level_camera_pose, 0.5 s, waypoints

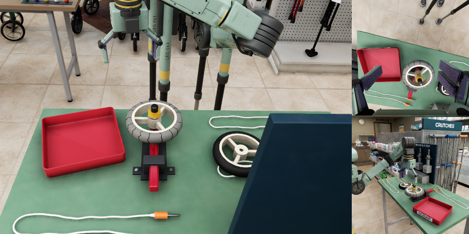R -94 458 715, 0 100 1, 96 0 28, 120. Camera 670, 4 68 73, 100 -6 0
R476614429500600501596500528120

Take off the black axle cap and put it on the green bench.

R480614421500600500596500528120
